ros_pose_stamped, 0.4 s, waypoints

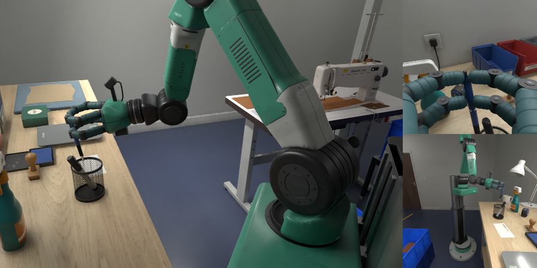R 620 -37 240, 88 45 -18, 45 -89 -4, 4, tips 18 -14 128, 18 6 129, -18 11 130, -18 -12 130. Camera 90 517 572, 29 -85 -44, -93 -35 5
pose: {position: {x: 0.6201, y: -0.0367, z: 0.2404}, orientation: {x: -0.750, y: -0.165, z: -0.620, w: 0.162}}
gripper: {position: 0.0037}
thumb: {thumb_x: 0.0184, thumb_y: -0.0135, thumb_z: 0.1276}
index: {index_x: 0.0184, index_y: 0.0062, index_z: 0.1286}
middle: {middle_x: -0.0184, middle_y: 0.0107, middle_z: 0.1301}
ring: {ring_x: -0.0184, ring_y: -0.0115, ring_z: 0.1297}

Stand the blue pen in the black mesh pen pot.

pose: {position: {x: 0.6178, y: -0.0472, z: 0.1799}, orientation: {x: -0.728, y: -0.178, z: -0.643, w: 0.158}}
gripper: {position: 0.0000}
thumb: {thumb_x: 0.0184, thumb_y: -0.0122, thumb_z: 0.1264}
index: {index_x: 0.0184, index_y: -0.0002, index_z: 0.1242}
middle: {middle_x: -0.0184, middle_y: -0.0007, middle_z: 0.1227}
ring: {ring_x: -0.0184, ring_y: -0.0004, ring_z: 0.1252}
